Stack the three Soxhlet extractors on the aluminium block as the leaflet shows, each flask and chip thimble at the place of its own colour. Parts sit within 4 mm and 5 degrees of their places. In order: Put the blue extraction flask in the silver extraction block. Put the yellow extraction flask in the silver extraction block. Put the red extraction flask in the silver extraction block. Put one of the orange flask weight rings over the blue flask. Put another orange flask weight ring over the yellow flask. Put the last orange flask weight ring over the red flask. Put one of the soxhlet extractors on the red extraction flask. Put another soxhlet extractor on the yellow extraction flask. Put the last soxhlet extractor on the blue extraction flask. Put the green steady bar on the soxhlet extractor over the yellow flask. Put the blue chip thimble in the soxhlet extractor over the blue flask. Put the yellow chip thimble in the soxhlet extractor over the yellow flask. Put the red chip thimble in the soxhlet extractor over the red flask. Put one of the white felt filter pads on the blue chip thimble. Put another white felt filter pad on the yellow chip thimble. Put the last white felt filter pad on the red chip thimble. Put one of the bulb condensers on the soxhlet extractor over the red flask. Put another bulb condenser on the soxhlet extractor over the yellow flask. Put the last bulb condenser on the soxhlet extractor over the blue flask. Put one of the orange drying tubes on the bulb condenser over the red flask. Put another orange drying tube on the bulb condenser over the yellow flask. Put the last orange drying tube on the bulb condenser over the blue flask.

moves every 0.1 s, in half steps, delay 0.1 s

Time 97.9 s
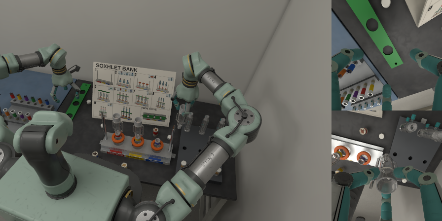C547 R536680420500600500590500456028t500478646i519511646m481510646e567623356 L401713465500600500599500484088t500552646i545474646m455474646e354643413

R408512451
R425526440
R447534446
R470534460
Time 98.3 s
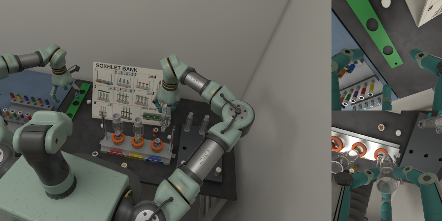C547 R518682413501600500590500456028t500478646i519511646m481510646e564624359 L400713465500600500599500484088t500552646i545474646m455474646e354643413

R488522477
R495512489
R500502496
hold
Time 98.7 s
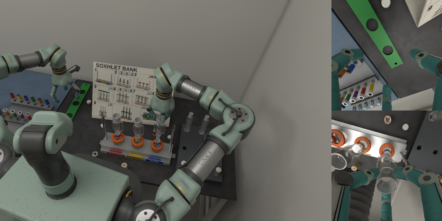C547 R514686409500600500590500456028t500478646i519511646m481510646e565627359 L401713465500600500599500484088t500552646i545474646m455474646e354643413

hold
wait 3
R504498495
hold
hold
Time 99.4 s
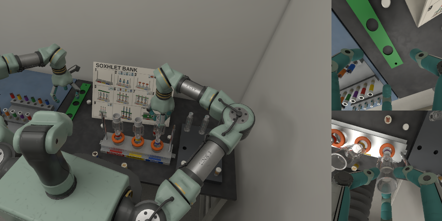C547 R514687408500600500590500456028t500478646i519511646m481510646e565627359 L401713465500600500599500484088t500552646i545474646m455474646e354643413

hold
hold
R501508497
R501518497
R501528497
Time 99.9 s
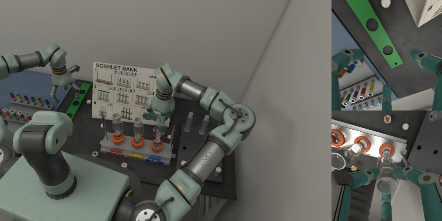C547 R515687408500600500590500456028t500478646i519511646m481510646e565627359 L401713465500600500599500484088t500552646i545474646m455474646e354643413

R501530497i492494496m509496496
R501534497
R501534497
R501524497
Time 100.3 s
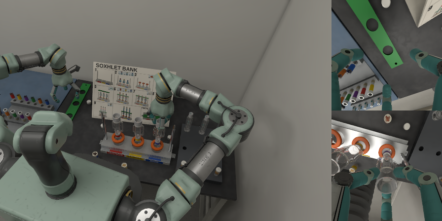C547 R515693408500600500590500456028t500478646i519510646m481511646e566630360 L401713465500600500599500484088t500552646i545474646m455474646e354643413

hold
R501500497
hold
hold
Rt500504498i495498498m504497498 L501488497
